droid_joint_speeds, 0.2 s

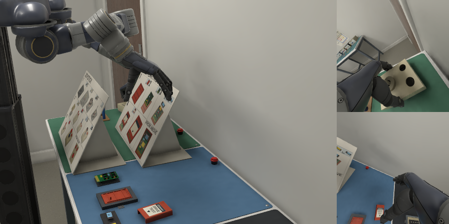R joints -28 96 77 124 -65 -101 -92, 392 -330 322, 0 0 -100, 100 0 0, 96, tips 15 -12 123, 21 106 124, 4 106 125, -13 107 122, -28 104 102. L joints 70 71 -117 85 50 -93 146, 360 470 39, -1 0 -100, 47 -88 0, 90, tips 14 4 124, 24 -101 125, 6 -101 125, -10 -43 56, -22 -42 51. Torso joints 650. Base. Camera 336 -1437 666, 10 94 -34, 99 -12 -4

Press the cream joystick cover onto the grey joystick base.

[0.00, 0.00, 0.00, 0.00, 0.00, 0.00, 0.00, 0.00, 0.000, 0.000, 0.000, 0.000, 0.000, 0.000, 0.000, 0.000, 0.000, 0.000, 0.000, 0.000, 0.000, 0.000, 0.000, -0.01, -0.01, -0.01, -0.02, 0.00, 0.02, 0.00, 0.06, -0.005, 0.136, -0.005, 0.005, -0.071, -0.010, 0.000, -0.066, 0.000, 0.000, 0.000, 0.000, 0.000, 0.000, 0.000, 0.001, 0.000, 0.000, 0.00]
